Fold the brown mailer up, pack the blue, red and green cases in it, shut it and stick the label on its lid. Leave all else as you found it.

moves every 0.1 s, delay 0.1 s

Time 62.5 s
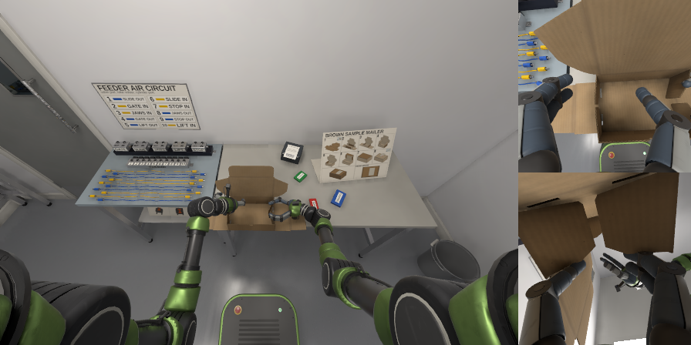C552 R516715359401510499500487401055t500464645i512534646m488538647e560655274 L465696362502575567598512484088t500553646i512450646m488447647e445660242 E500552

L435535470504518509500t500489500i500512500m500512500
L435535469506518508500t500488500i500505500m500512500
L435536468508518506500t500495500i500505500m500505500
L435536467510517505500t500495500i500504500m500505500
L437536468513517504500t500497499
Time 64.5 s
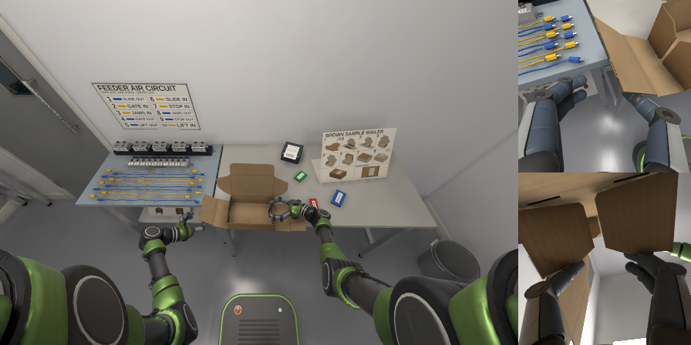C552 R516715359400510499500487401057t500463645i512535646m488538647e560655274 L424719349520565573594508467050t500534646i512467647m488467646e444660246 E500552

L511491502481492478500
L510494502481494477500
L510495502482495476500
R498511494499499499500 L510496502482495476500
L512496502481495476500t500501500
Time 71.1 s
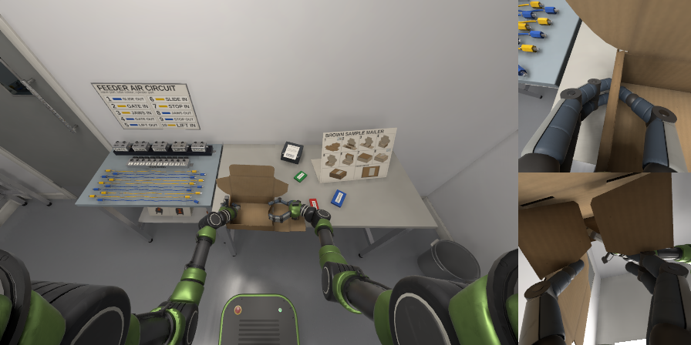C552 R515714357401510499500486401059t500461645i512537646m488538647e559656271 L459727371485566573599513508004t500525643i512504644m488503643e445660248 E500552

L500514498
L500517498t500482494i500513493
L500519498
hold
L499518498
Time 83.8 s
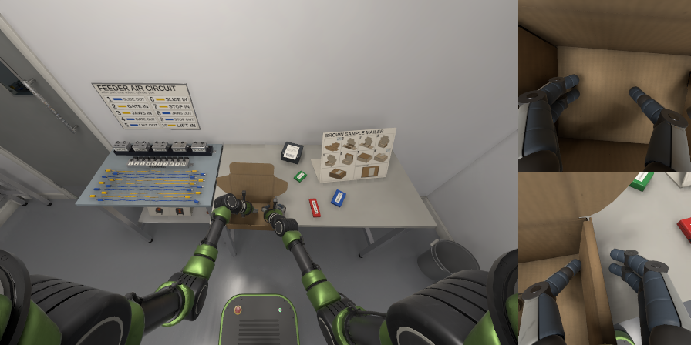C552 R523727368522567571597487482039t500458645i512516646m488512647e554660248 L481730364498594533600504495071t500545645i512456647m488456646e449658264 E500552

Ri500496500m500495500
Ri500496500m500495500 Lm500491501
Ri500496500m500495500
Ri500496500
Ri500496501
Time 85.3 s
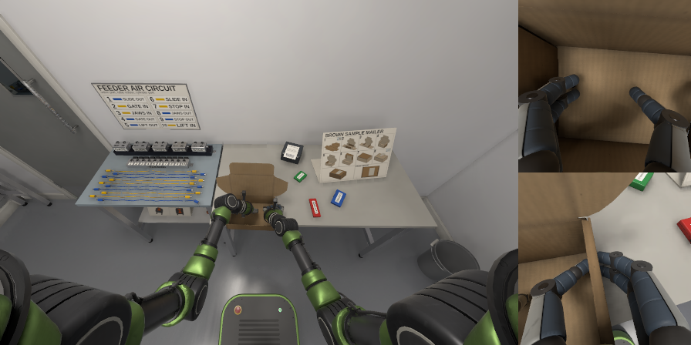C552 R523727368523567571597487481005t500474643i512496642m488495644e554660248 L481730364497594533600505495072t500545645i512456647m488456647e448658264 E500552

Rt500515496i500488495
Rt500513496i500489495m500487492 Lt500506501
Rt500516495i500488494m500486491 Lm500490501
hold
Ri500488493
hold
R499502500
R499505500
R499508500
R499510500 Lt500507500
R499513500 Lm500491500
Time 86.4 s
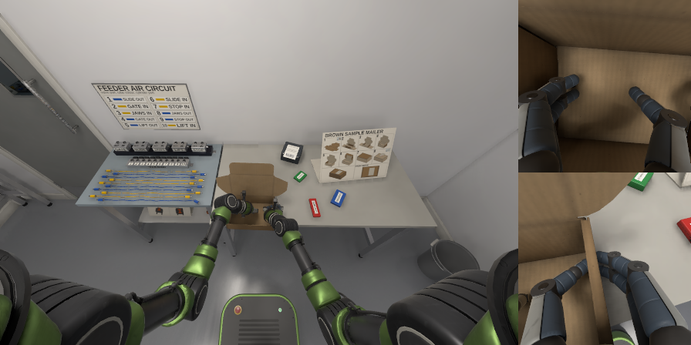C552 R523727368522567571597487481004t500473643i512495643m488495644e554660248 L481730364498594533600504495071t500544646i512456647m488456647e448658265 E500552

R499515500
R499518500t500518494i500489494m500488493
R500520499 Lm500493500
R500521499 Lt500507500
hold
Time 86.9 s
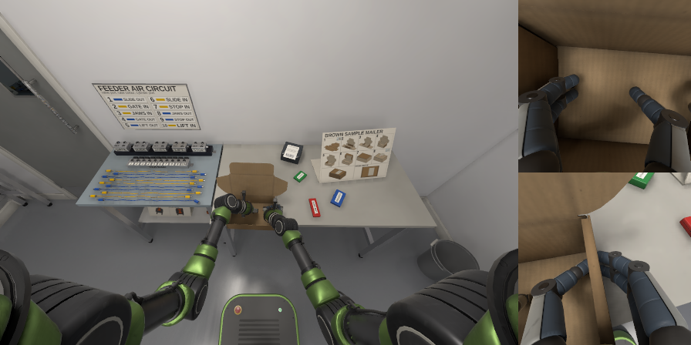C552 R522728369522567571598488481004t500475643i512496644m488496644e554660250 L481731365498594534600504495073t500545645i512456647m488454647e449658266 E500552

Lm500495500
Lm500495501
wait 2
R501506499t500508498i500493496m500493496 Lm500496501
R501493498t500499500i500499500m500499500 Lt500506501
R500475496t500499500i500501500m500501500
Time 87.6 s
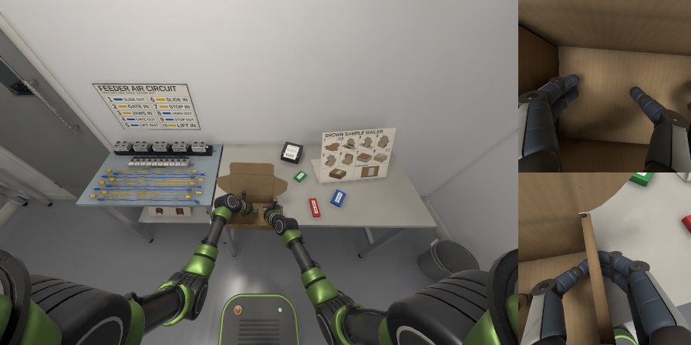C552 R522728369521568570598489482004t500476642i512497644m488497645e554660250 L481730365498594534600504495073t500546645i512456647m488454647e449658266 E500552

R500455494t500498500i500503500m500503500
R500437492t500497500i500504500m500504500 Lm500497501
R502433492500501501500t500491501i500513500m500513500
R511447497492504509500t500482502i500527501m500527501
R521465503483507517500t500485502 Lt500505500m500497501
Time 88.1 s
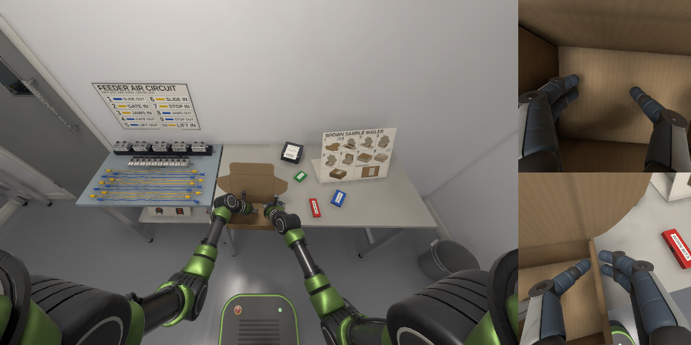C552 R523711365522567571598488482015t500470643i512502645m488503645e556660243 L481730364498594533600504495073t500546646i512456647m488455647e449658265 E500552

R531480508477509524500t500492501i500522501m500522501 Lm500498501
R536488509473509528500t500500501i500513501
R539491509472508530500t500504500m500508500
R540492509472508531500t500506500
R538492511473509530500t500507500 Lt500504500
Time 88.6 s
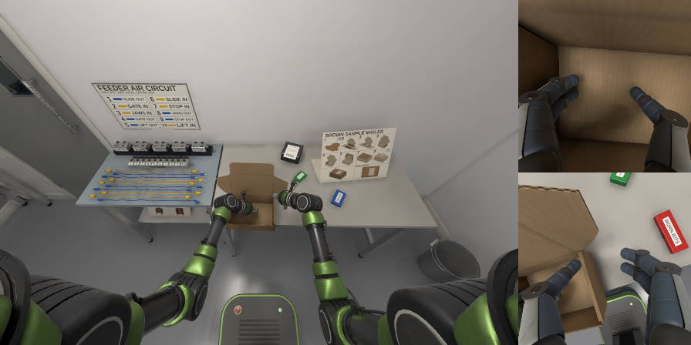C552 R534702366503589545595511471057t500458645i512531647m488531646e555660251 L481730364498594533600504495073t500546646i512456647m488455647e449658264 E500552

R536494514472510529500t500506500 Lm500499500
R531496519471511528500
R528498524470512527500
R525499530468512524500 Lm500500501
R521500532468512521500 Lt500504501m500501501
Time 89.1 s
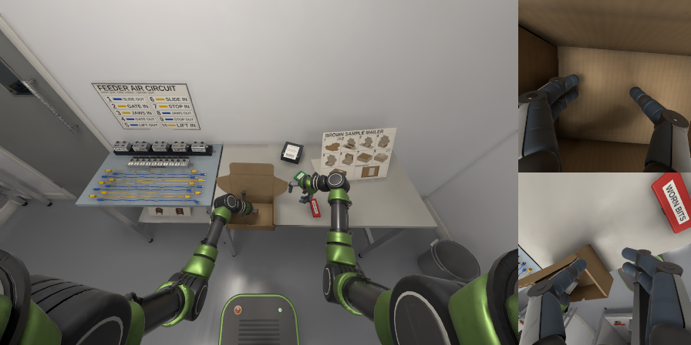C552 R548700373464593506577534446050t500466645i512532647m488533646e563653279 L481730364498594533600504495073t500546645i512456647m488454646e448658264 E500552

R506500524477508514500
R489501512487505507500
R476502502 Lt500504501m500502502
R470501498 Lm500503502
R469502497
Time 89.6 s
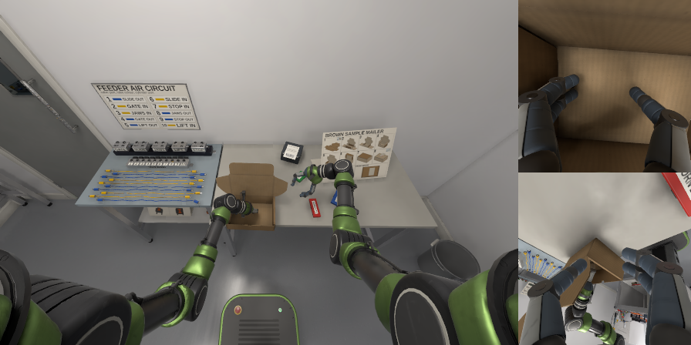C552 R547700379449585487567530432050t500466645i512532647m488533646e566647291 L481730363498594533600504495073t500545645i512456647m488454646e448658264 E500552

R471502498 Lm500503501
R479502499 Lm500503501
hold
Lm500504501
Lt500503501
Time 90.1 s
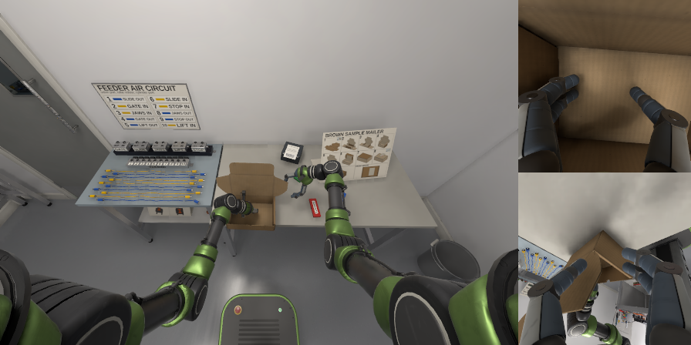C552 R538700379450586487567529432050t500466645i512532647m488533646e563649289 L481730364498594533600504495073t500546646i512456647m488455647e449658264 E500552

hold
hold
R499499489
R498498479 Lt500502500m500505500
R497498470
R495498467
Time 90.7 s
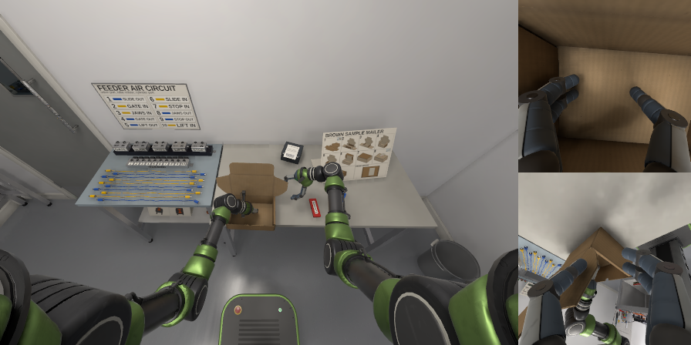C552 R537700374450586488567529432050t500466645i512532647m488533646e562650286 L481730364498594533600504495073t500546646i512456647m488455646e448658264 E500552

R493498467 Lm500506501
R491499469
R493499477
R493499486 Lt500501501m500507501
R488498490
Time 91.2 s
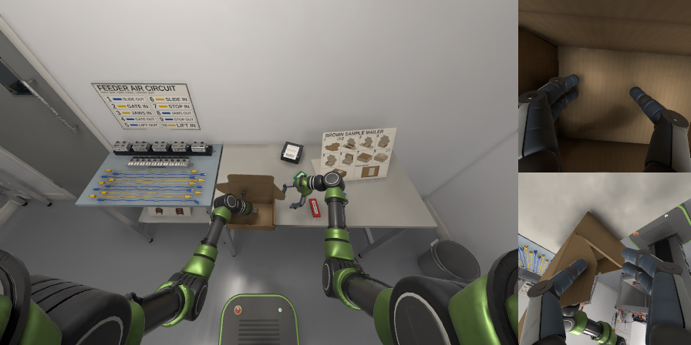C552 R534699363450586488566529431051t500465645i512532647m488533646e560656272 L481730364498594533600504495073t500546645i512456647m488454646e448658264 E500552

R479497489500500501500
R471497492500500506500t500501501 Lm500508501
R467498496500500512500t500500501
R466499504501500518500t500499501
R471500507501500519500 Lm500509501
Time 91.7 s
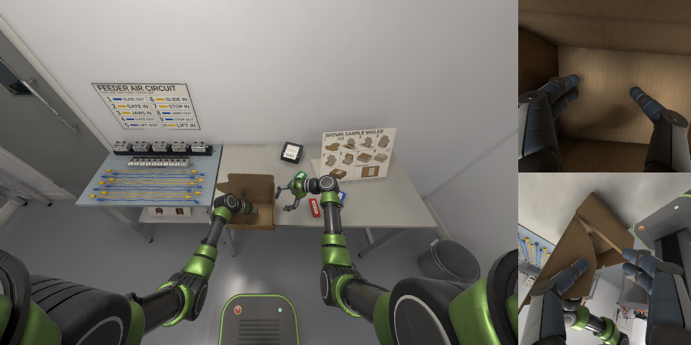C552 R525698360443582488564534431048t500468646i512532647m488533646e558657269 L481730364498594533600504495073t500546645i512456647m488455646e448658264 E500552

R492497504501500509500t500497500
R516494498500500495500
R535491495499500486500t500497500 Lt500500501m500509501
R543490496499500483500t500497500
R546490503499500487500 Lm500510501
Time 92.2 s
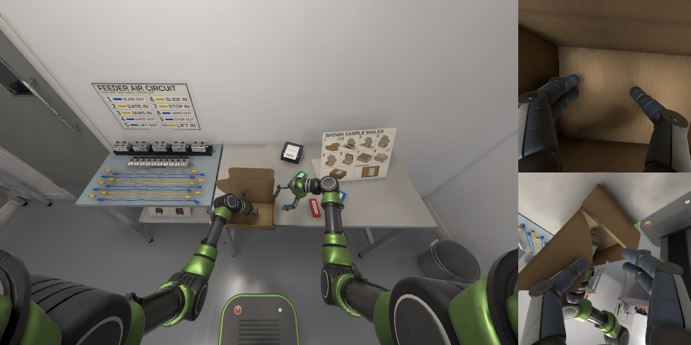C552 R529696360443581488564535431050t500466646i512532647m488533646e559657270 L481730364498594533600504495073t500546646i512456647m488455647e449658264 E500552

R544491510499500491500
R532494511t500501500
Lt500499500
Lm500510500
hold
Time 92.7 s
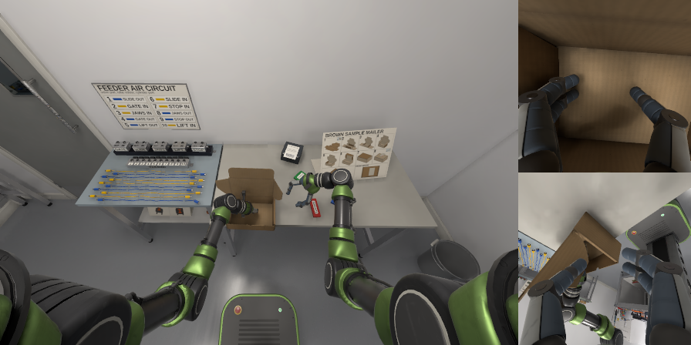C552 R541693363449585488566529431051t500465646i512532647m488533646e561655274 L481730364497594533600505495073t500546645i512456647m488455647e448658264 E500552

Lm500511500
Lt500498501
Rt500492500i500509500m500508500 L499502497
Rt500483500i500517500m500517500 L499484495
R502490495505499499500t500476500i500524500m500524500 L499466494m500510500
R506472485515499496500t500474500i500526500m500527500 L500448494m500501500
R495463476524497491500t500480500i500520500m500520500 L496442491500499500500t500500499m500494500
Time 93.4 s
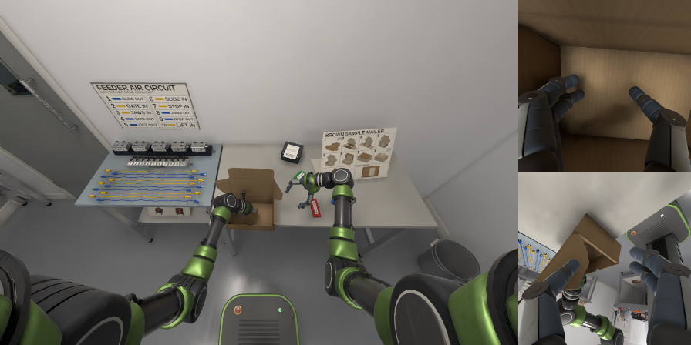C552 R541692361450586489567530432089t500446646i512552647m488552647e561656269 L481724361497595532600505495067t500544646i512456647m488465647e448658259 E500552

R471468472528494487500t500489499i500512499 L489443489499497500500m500492500
R446486474527491483500 L479449488496494498500t500501500m500493500
R430508480522489480500 L469455489493492497500t500501500
R425526489520488477500 L461461491491489495500
R426538497519488473500 L454467494488488494500
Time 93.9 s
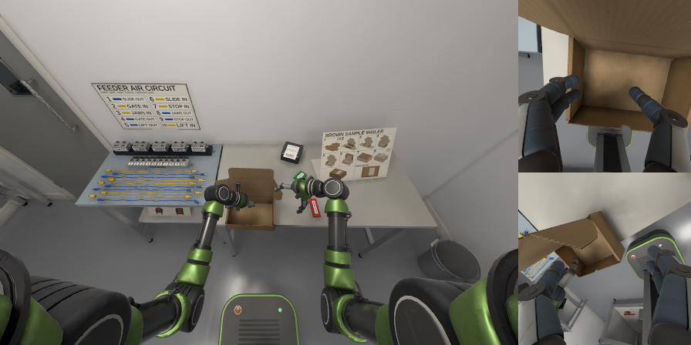C552 R529684354467593515578536449120t500431645i512568647m488568647e556660254 L476705359497596529600503500071t500545646i512456647m488457647e447659258 E500552

R429543506521486471500 L450473499486487492500
R433543515524483469500 L447480505485487490500
R438542524524479471500 L444488510484487488500
R443544531523476473500 L443496514484487486500
R455549529518478479500 L442501517483487485500
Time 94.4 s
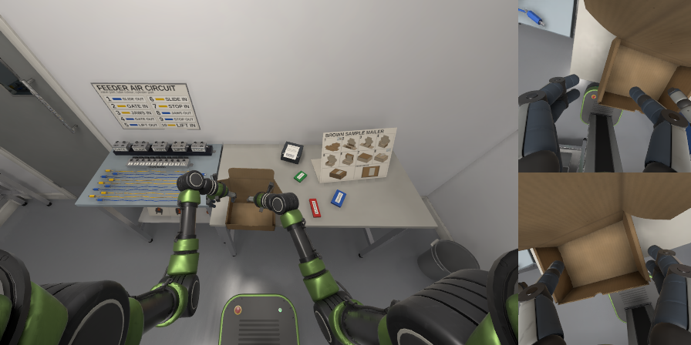C552 R502701358499592540596511475120t500431645i512568647m488568647e552660252 L456694358506599511598492518072t500545645i512456647m488456647e443658265 E500552

R472556519511485487500 L443505520483487483500
R487560509 L446506524484485482500
R497559502 L451507529484483480500
R501552499 L461508537483481481500
R502541499 L473507545483480482500
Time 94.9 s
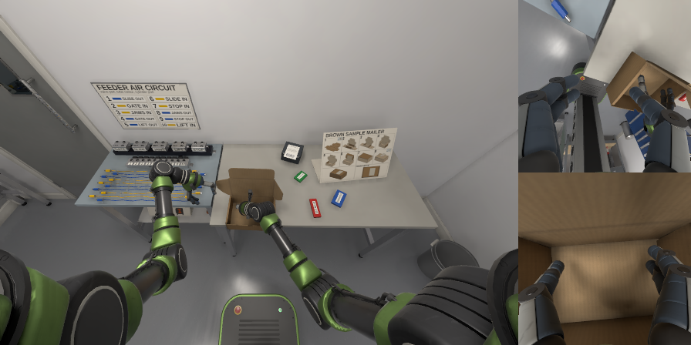C552 R490723366507584554600494496120t500431645i512568646m488568647e546658261 L434696367530595491588476540072t500545645i512456647m488456647e431650283 E500552

R502528499 L490505541486483487500
L509503524491489492500
L522503508
R504514497m500497501 L530504499
L531503497
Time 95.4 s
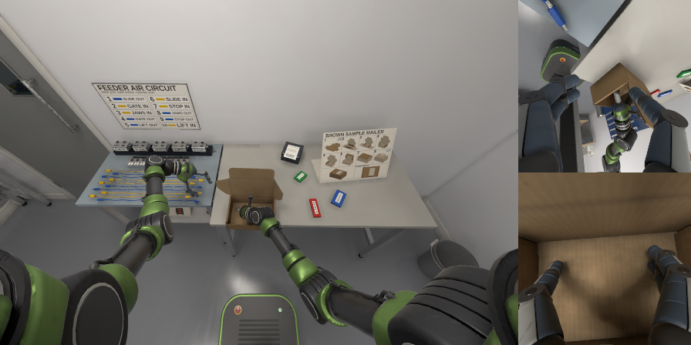C552 R490731367506583556600496496121t500431645i512568646m488570646e545657264 L431698380550585483573470562072t500545645i512456647m488456647e422637301 E500552

Rt500500501 L532503496
Rm500496501 L526502497
Rm500496502 L517501498
hold
Rm500495502
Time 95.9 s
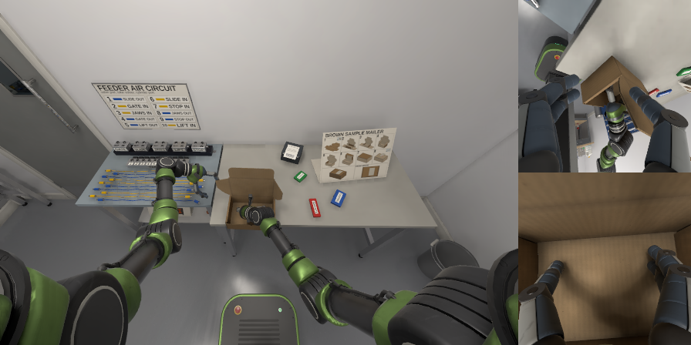C552 R489731367506583556600496496121t500431646i512568646m488570646e544657264 L441699379549585483573470562072t500545645i512456647m488456647e428642297 E500552

hold
L500500500
Rm500494502 L500500498
L500500489500499500500
L500500479
Rm500493503 L501501470
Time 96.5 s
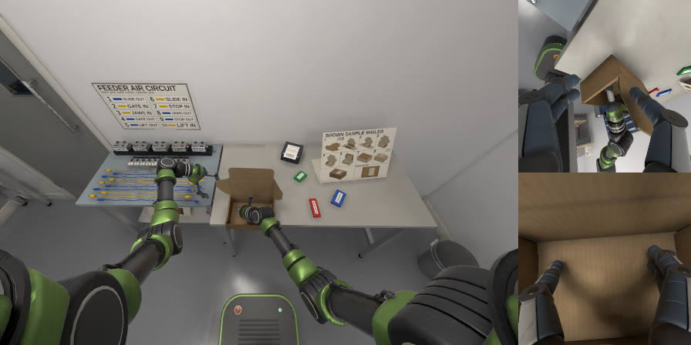C552 R489731367506583556600496496121t500431646i512568646m488570646e544657264 L442699377550585484572470562072t500545645i512456647m488456647e429645294 E500552

L503502466
L505503466
Rm500492503 L507504467
L506503477
L506502486t500499500
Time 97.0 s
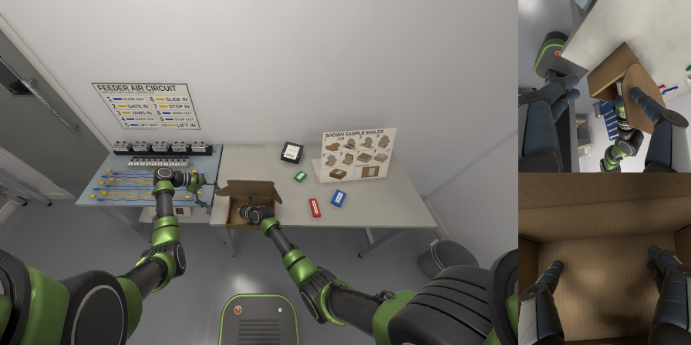C552 R490731367506583556600496496121t500431646i512568646m488570646e544657264 L443700366550585484572470563072t500546645i512456647m488456647e432651283 E500552

L512500489
Rt500501500m500491502 L520500487
L528500488500501494500t500497500
L533500492499501488500
Rm500490503 L535500499499501482500
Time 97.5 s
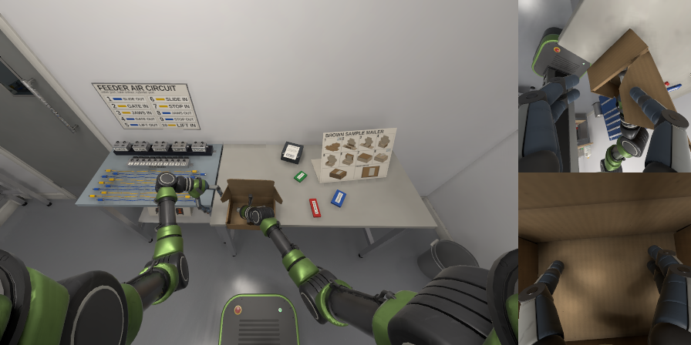C552 R490731367506583555600496496121t500431645i512568646m488570646e544657264 L448700360551585484571469563072t500545645i512456647m488456647e435654276 E500552

L531500503499501481500
Rm500490503 L509497503500500491500
L484494499500500504500t500502501
Rm500489503 L464490498501500514500
L456489499501500517500t500503500
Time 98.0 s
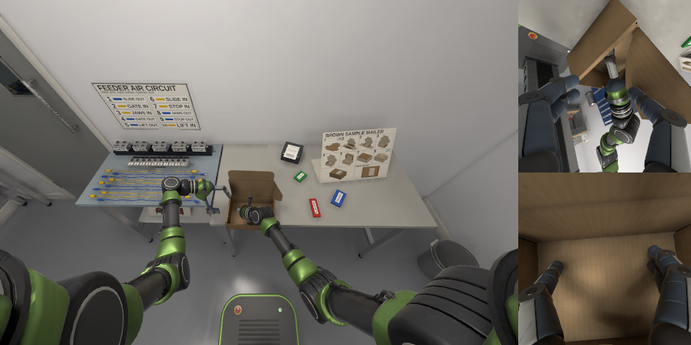C552 R490731367506583556600495496122t500430645i512568646m488569646e544657264 L456699359563575483566459563069t500543645i512456647m488456647e435654276 E500552

L455488506500500514500
Rt500502501 L458489512500500509500
Rm500489504 L470491513
L483496508
Rm500488504 Lt500499500
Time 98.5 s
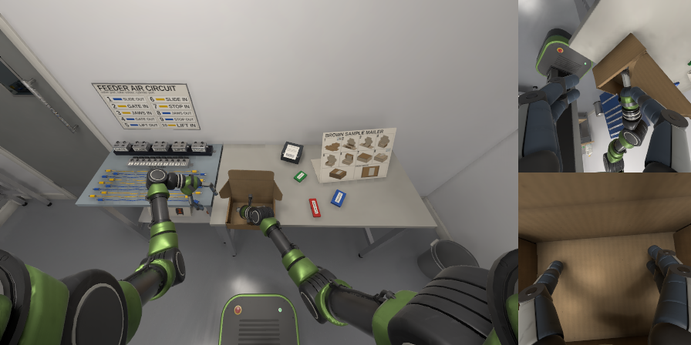C552 R490731367506583556600495496122t500430645i512568646m488569646e544657265 L439695362550585484572470563072t500546646i512456647m488456647e431652280 E500552

hold
Rt500502501
Rt500503501
Rm500487503
hold
L501501502
hold
L501501502
